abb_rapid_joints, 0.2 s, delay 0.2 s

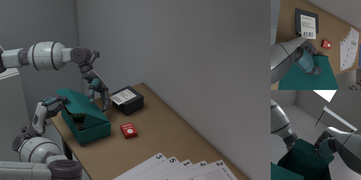R joints 121 33 -117 126 -60 -106 102, 703 -1 180, 100 5 6, -6 1 100, 0, tips 21 52 151, 28 69 154, 6 68 155. L joints 117 31 -74 74 109 -72 74, 858 -17 113, -48 -79 -39, -65 2 76, 67, tips 21 -16 153, 30 -100 154, 8 -106 155. Torso joints 272. Base. Camera 242 -1318 1235, 43 68 -59, 85 -53 0
T_ROB_R: MoveAbsJ [120.6,32.9,-116.6,125.6,-60.1,-106.3,102.4], vmax, fine, tool0;
T_ROB_R: g_MoveTo 0.0;
T_ROB_R: Set_thumb [21.4,51.5,150.8];
T_ROB_R: Set_index [28.2,68.9,154.2];
T_ROB_R: Set_middle [5.6,67.9,155.1];
T_ROB_L: MoveAbsJ [117.2,31.5,-74.3,74.1,109.4,-71.8,74.3], vmax, fine, tool0;
T_ROB_L: g_MoveTo 66.7;
T_ROB_L: Set_thumb [21.1,-15.8,153.0];
T_ROB_L: Set_index [29.7,-100.2,154.3];
T_ROB_L: Set_middle [7.7,-105.7,154.7];
Set_torso [272.3];
Set_base [0.0,0.0,0.0];

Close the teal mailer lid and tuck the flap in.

T_ROB_R: MoveAbsJ [118.1,33.2,-115.6,123.1,-62.9,-105.0,103.2], vmax, fine, tool0;
T_ROB_R: Set_thumb [24.0,71.0,142.7];
T_ROB_R: Set_index [29.2,52.3,148.0];
T_ROB_R: Set_middle [6.8,56.8,150.1];
T_ROB_L: MoveAbsJ [117.2,31.5,-74.3,74.3,109.8,-72.3,74.6], vmax, fine, tool0;
T_ROB_L: g_MoveTo 62.4;
T_ROB_L: Set_thumb [21.3,-15.8,152.9];
T_ROB_L: Set_index [29.7,-100.3,154.3];
T_ROB_L: Set_middle [4.7,-96.2,153.6];
Set_torso [271.2];
Set_base [0.2,0.0,0.0];
